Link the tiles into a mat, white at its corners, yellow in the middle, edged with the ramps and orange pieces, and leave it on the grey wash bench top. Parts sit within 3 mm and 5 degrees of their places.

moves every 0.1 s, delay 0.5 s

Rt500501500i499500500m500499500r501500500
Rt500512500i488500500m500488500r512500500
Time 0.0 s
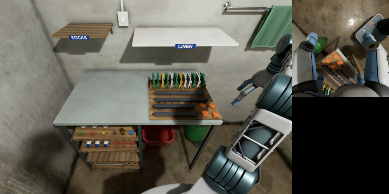C543 R623610365500600500401500485160t500407658i593500658m500593658r407500658e581553308

hold
Rt500511499i489500499m500489499r511500499
Rt500510499i490500499m500490499r510500499
Rt500511500i489500500m500489500r511500500
Rt500513500i488500500m500488500r512500500
Rt500513500i488500500m500488500r512500500
Rt500512500i488500500m500488500r512500500
Rt500512500i488500500m500488500r512500500
Rt500512500i488500500m500488500r512500500
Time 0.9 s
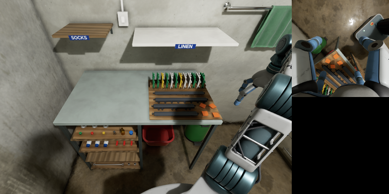C543 R623610365500600500401500486135t500424657i578500657m500578657r422500657e581553308

Rt500512500i488500500m500488500r512500500
Rt500510500i488500500m500488500r512500500
Rt500505500i494500500m500494500r506500500
Rt500503500i495500500m500495500r505500500
Rt500503499i496500499m500496499r504500499
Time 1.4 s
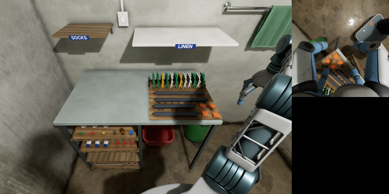C543 R623610365500600500401500486098t500443657i560500658m500560658r440500658e581553308

Rt500509498i487500497m500487497r513500497
Rt500503499i494500499m500494499r506500499
Rt500507499i488500498m500488498r512500498
Rt500495501i504500501m500504501r496500501
hold
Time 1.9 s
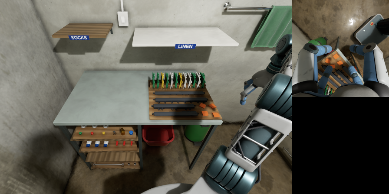C543 R623610365500600500401500486075t500454657i548500658m500548658r452500658e581553308

hold
Rt500498501i504500501m500504501r496500501
hold
hold
B500500505
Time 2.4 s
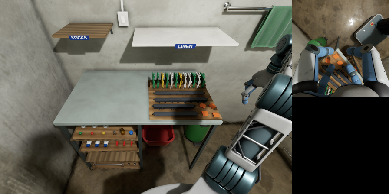C543 R623610365500600500401500486062t500459656i539500656m500539656r461500656e581553308

B500500513
B500500524
R499499500 B500500532
R499499501 B500500540
B500500547
B500500555
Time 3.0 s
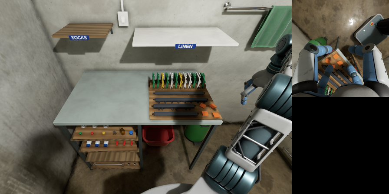C543 R623610365500600500401500486071t500455658i545500657m500545657r455500657e580553309

R499499500 B500500561
B500500566
B500500570
R500500500 B500500575
B500500579
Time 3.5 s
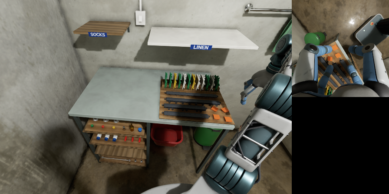C543 R623610365500600500401500486071t500455658i545500657m500545657r455500657e579553310

R499500501 B500500581
B500500582
B500500582
B500500581
B500500579
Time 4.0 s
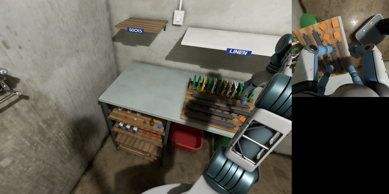C543 R623610365500600500401500486071t500455658i545500657m500545657r455500657e579553310

B500500577
B500500573
B500500568
R501500499 B500500562
B500500556
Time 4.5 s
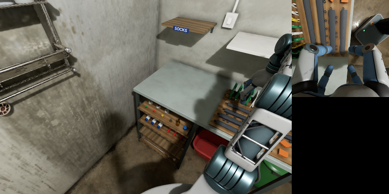C543 R623610365500600500401500485071t500455658i545500657m500545657r455500657e579553310

B500500550
B500500542
B500500534
B500500525
R501500499 B500500517
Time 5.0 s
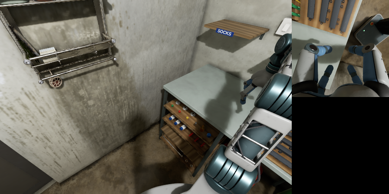C543 R623610365500600500401500485071t500455658i545500657m500545657r455500657e579553310

B500500508
B505500500
B517500495
B532500492
B545500490
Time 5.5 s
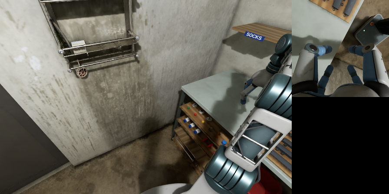C543 R623610365500600500401500485071t500455658i545500657m500545657r455500657e580553309

B553499488
B557499487
B555499489
B549500491
B539500493
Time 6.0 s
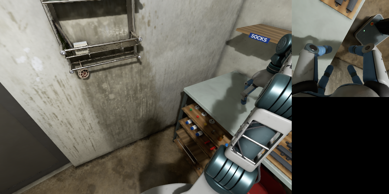C543 R623609365500600500401500486071t500455658i545500657m500545657r455500657e580553311

B526500494
B511500496
B503500495
B503500489
B506500480
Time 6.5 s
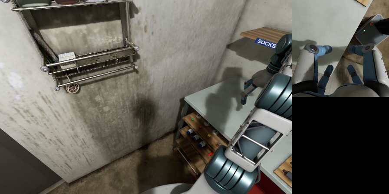C543 R623610365500600500401500485071t500455658i545500657m500545657r455500657e581553310

R501501501 B509500471
R501500499 B511499462
B513499454
R500501499 B516499449
B518499444
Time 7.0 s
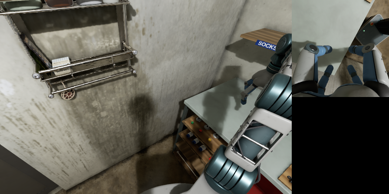C543 R623609365500600500401500486071t500455658i545500657m500545657r455500657e581553309

B520499437
R501500500 B521499431
B522498427
B523498423
B525498422
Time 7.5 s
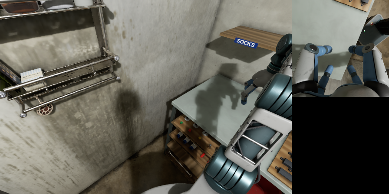C543 R624610364500600500401500486071t500455658i545500657m500545657r455500657e582553309

B525498421
B525498419
B525498418
B525498420
R500500500 B525498422
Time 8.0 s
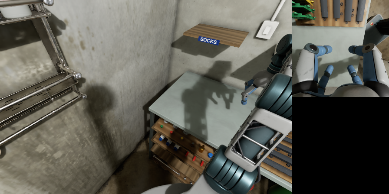C543 R624610364500600500401500486071t500455658i545500657m500545657r455500657e582553309

B524498425
B522498428
B521498432
B519498437
B518498444
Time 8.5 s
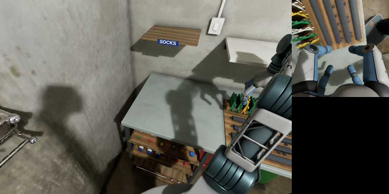C543 R624610364500600500401500486071t500455658i545500657m500545657r455500657e582553308

R499499500 B516499450
B513499457
B511499464
R500499500 B509499471
B506499479
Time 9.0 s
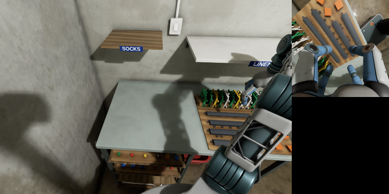C543 R624610364500600500401500486071t500455658i545500657m500545657r455500657e582553308

B503499488
R499499500
hold
hold
hold
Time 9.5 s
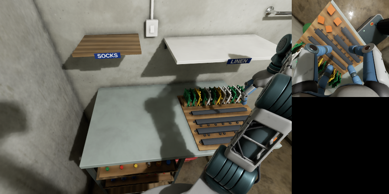C543 R624610364500600500401500486071t500455658i545500657m500545657r455500657e581553308

B500500500
hold
R499501502500502500500
R499503505500505500500
R498505508501509500500e496501508
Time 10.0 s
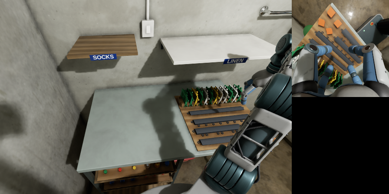C543 R623610365500600500401500486071t500455658i545500657m500545657r455500657e580553309

R498506510501512500500e493501511
R496508512501515501500e492501512
R496509514502519501500e493502514
R496511515502522501500e491503515
R493513516502524501500e488503516
R491513516502526502500e486503516
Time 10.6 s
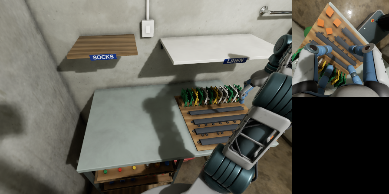C543 R623611368500600501400500497071t500455658i545500657m500545657r455500657e579554311

R490514515502529502500e484503516
R489516514502531502500e482504515
R487517512502532503500e480505513
R486517509502533503500e479505511
R485518506502534503500e478504508
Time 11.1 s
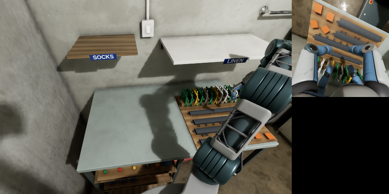C543 R620618375498600505407496536071t500455658i545500657m500545657r455500657e574555319

R485519503502534503500e478505505
R484518500502534504500e478505502
R484518497502534505500e478506499
R485517494502533505500e479506496
R486517491502532504500e479506494
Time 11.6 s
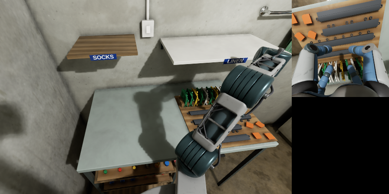C543 R613627381497599510443490582071t500455658i545500657m500545657r455500657e564558325

R487517489502530504500e481505492
R488515488502528505500e484506490
R490514487501526505500e486505490
R491513487501524504500e488503491
R492511487501521504500e490503489
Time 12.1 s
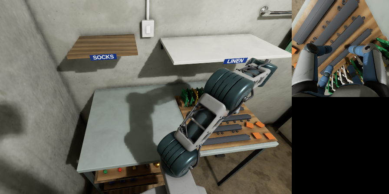C543 R605637379496599516500484599071t500455658i545500657m500545657r455500657e553561324

R494510488501518504500e492504490
R496508490501514503500e493503491
R497506492501511502500e495501493
R497504494500508501500e495502495
R498502497500504501500
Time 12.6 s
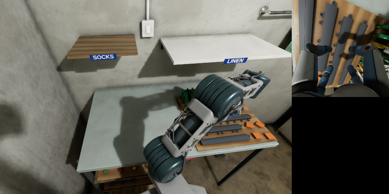C543 R599643373497598521545483588071t500455658i545500657m500545657r455500657e546562319

hold
R501500500
R501500500500500500500
R500500500
hold
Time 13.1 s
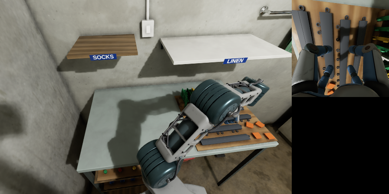C543 R598647370497597522561484578071t500455658i545500657m500545657r455500657e544564316

R499504503499500500500
R499509508497500499500
R498516514495500499500
R497520518494501499500
R498519516493500499500
R499514511492500499500
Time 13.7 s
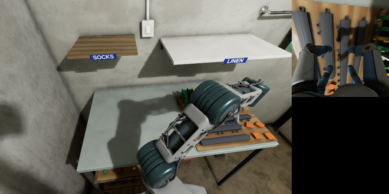C543 R598647370497597522561484577071t500455658i545500657m500545657r455500657e544564316

R499509505490500498500
R499507503488500498500
R499505502489500498500
R500504501492500499500
R500502500496500499500
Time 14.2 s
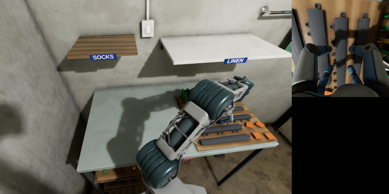C543 R597656376498599511561493579071t500455658i545500657m500545657r455500657e546570325

R500501500498500499500
hold
hold
hold
R500501499
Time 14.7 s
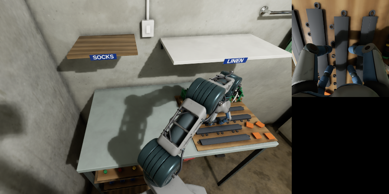C543 R597658377500600495561503579071t500455658i545500657m500545657r455500657e545573333

R500502499
R500502500
R500502500
R500503500
R500503500
R500503500
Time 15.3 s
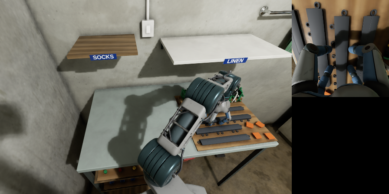C543 R597659377501600495561504579071t500455658i545500657m500545657r455500657e545573334

R500502500
R500503500
R500504500
R500500500
hold
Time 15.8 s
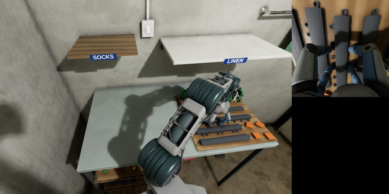C543 R597660377501600495561504579071t500455658i545500657m500545657r455500657e545574334

hold
hold
hold
hold
Rt500505500i495500500m500495500r505500500
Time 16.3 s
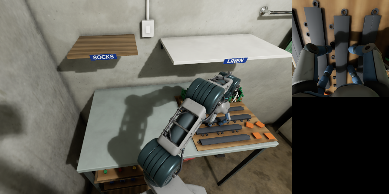C543 R597660377501600495561503579071t500455658i545500657m500545657r455500657e545574334

hold
Rt500506500m500495500r505500500
Rt500506500i495500500m500495500r505500500
Rt500506500i495500500m500495500r505500500
Rt500506500m500495500r505500500
Rt500501500i495500500m500499500r505500500
Ri501500500m500501500r505500500
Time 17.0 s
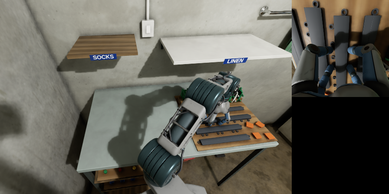C543 R597660377501600495561504579062t500460658i541500657m500541657r459500657e545574334

Rt500505499i495500499m500494499r504500499
Rt500510497i488500496m500487496r511500496
Rt500514495i481500493m500480493r517500493
Rt500513495i481500493m500480493r518500493
Rm500483494
Rt500512496i486500495
hold
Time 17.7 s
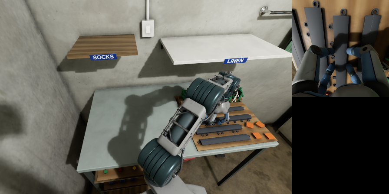C543 R597660377501600495561504579052t500466658i537500657m500537658r466500657e545574334

hold
R500500499502500501500
R500498499506500501500
R500495498509501502500
R500491498511501502500
R501488495511500502500
R501485492510500501500
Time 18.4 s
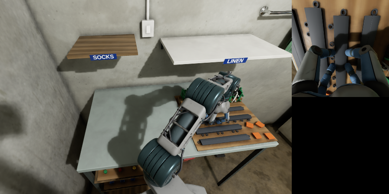C543 R597660377501600495561503579045t500468657i532500656m500532656r468500656e546573333

R499480487509500501500
R495478484507500501500
R486481486505500501500
R475487492503500500500
R462493500i486499495r516499494
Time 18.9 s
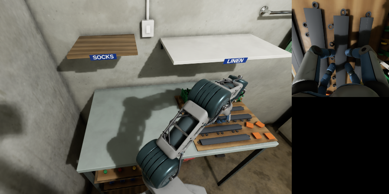C543 R597656376498599512562492578044t500469657i532500656m500532656r468500656e545568323

R453497505
R447500508500500500500i486499495r516499494
R444500509i486499495m499486495r516499494
R442500510i486499495m499486495r516499494
R442500510i486498495m499486495r516498494
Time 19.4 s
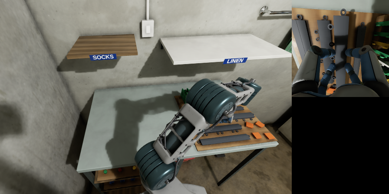C543 R589648371497598522562484577044t500469657i532500656m500532656r468500656e536561314

R442500509i486498494m499486494r516498494e471498488
R443500509t500511496i486498494m499486494r516498494
R442499509i486498494m499486494r516498494
R442500510i486498494m499486494r516498494
R443500510i486498494m499486494r516498494
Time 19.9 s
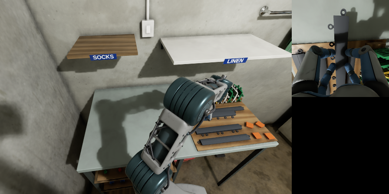C543 R561648375497597522562484577044t500469657i532500656m500532657r468500656e519557309

R442500508i486498494m499486494r516498494
R442500509i486498494m499486494r516498494
R442500509i486498494m499486494r516498494
R442500510501499500500i486498494m499486494r516498494
R443500510i486498494m499485494r516498494
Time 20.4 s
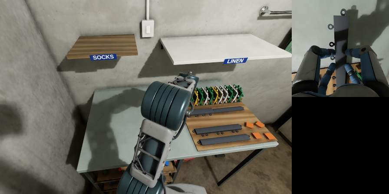C543 R531648380497598522562485577044t500469656i532500656m500532657r468500656e506556305

R443500509i486498494m499485494r516498494e479509503
R443500509i486498494m499485494r516498494
R442500509i486498494m499485494r516498494
R444501510500500500500i486497494m499485494r516497494
R451506513498500500500i486497494m499486494r516497494
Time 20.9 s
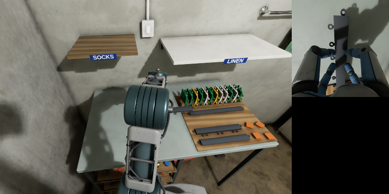C543 R501648385497597522562484577044t500469656i532500656m500532657r469500656e495557305

R461511515497500500500i486497494m499486494r516497494
R473518519495499499500i486497494m499486494r516497493
R484521520493499499500i486497494m499486494r516497493
R492520517492500499500i486497495m499486495r516497494
R497515512492500499500i486497494m499486494r516497494
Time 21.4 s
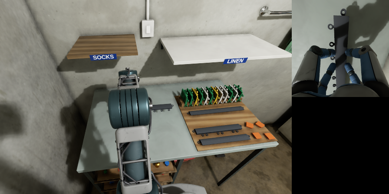C543 R471649390497598521562485577044t500469656i532500656m500532657r469500656e484562310

R499510506491500499500t500510497i486497494m499486494r516497494
R501507503490500499500i486497494m499486494r516497494
R501505502492500499500i486497494m499486494r516497494
R501503501494499499500i486497494m499486494r516497494
R500502500i486497494m499486494r515497494
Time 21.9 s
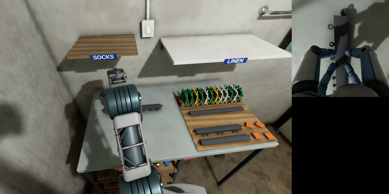C543 R460658398499600510561493579044t500469656i532500656m500532657r469500656e480573327

Ri486497494m499486494r516497494
Ri486497494m499486494r516497494
Rt500511496i486497494m499486494r516497494
Ri486497494m499486494r516497494
R500500500i486497494m499486494r516497494
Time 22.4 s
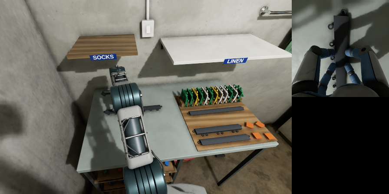C543 R460661400501600496561503579044t500469657i532500656m500532657r469500656e480578336

Ri486497494m499486494r516497494
Ri486497494m499486494r516497494
Ri486497494m499486494r516497494
Rt500507498i491498497m499491497r510498497
Rt500501500i498500500m500499500r502500500
Rt500498500i502500500m500502500r498500500
Rt500496500i504500500m500504500r496500500
Rt500491500i509500500m500509500r492500500
Rt500487500i513500500m500512500r487500500
Rt500491501i509500501m500509501r491500501
hold
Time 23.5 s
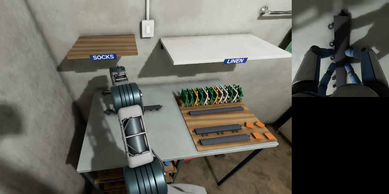C543 R460661400501600496561503579045t500468657i533500657m500532657r468500657e480578336

hold
Rr499500500
hold
hold
hold
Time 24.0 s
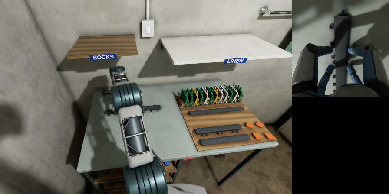C543 R460661400501600496561503579070t500455658i545500657m500544657r456500657e480578336

hold
R500499500502500500500
R500497498505501501500
R500494496509501502500
R500490494513500502500
R502485490514501502500
R505479483511502501500
R512477480508506501500
R522480480505513501500
R533486482503521501500
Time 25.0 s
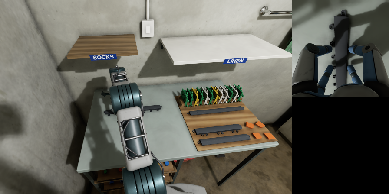C543 R460659399499600507561495579071t500455658i545500658m500545658r455500657e480573327

R543492485501527502500
R550496487499532502500
R553497488499534502500
R553497489499535502500
R553498489499535503500
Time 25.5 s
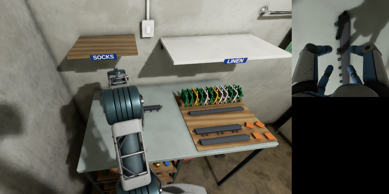C543 R467650391499598521571486569071t500455658i545500658m500545658r455500657e484561309

R553498489499535503500
R554498489499535502500
R553498489499534502500e514500502
R553498490499534502500e514502502
R553498489499534503500
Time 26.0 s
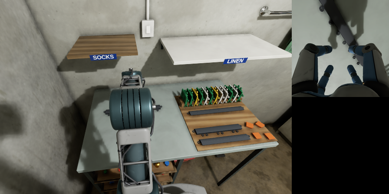C543 R493648384506598520598490517071t500455658i545500658m500545658r455500657e491557304

R554498489499535503500
R555498489499535502500
R554497490500534502500
R554498489500534502500
R554498489499534503500
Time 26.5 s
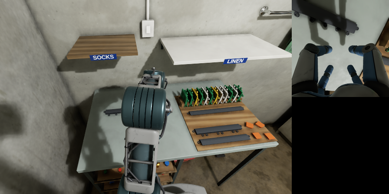C543 R521647378512599513590495456071t500455658i545500658m500545658r455500657e499557305

R554498489499535503500
R553498490499535502500
R553498489499534502500
R553498489500534502500e532511515
R554498489500534502500
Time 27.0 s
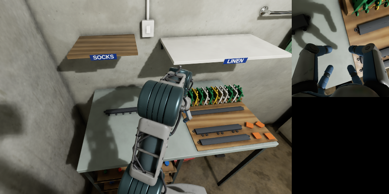C543 R549646372512599504547498412071t500455658i545500658m500545658r455500657e510557310

R553498489500534503500
R550500490499531503500
R543503491499527502500
R533505493500521501500
R521508496500513500500
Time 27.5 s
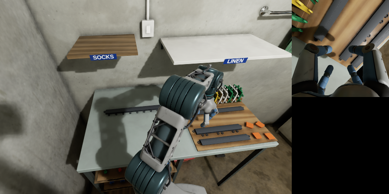C543 R577645366507600497486498401071t500455658i545500658m500545658r455500657e526562318

R511508498500507500500
R503505499
hold
hold
hold
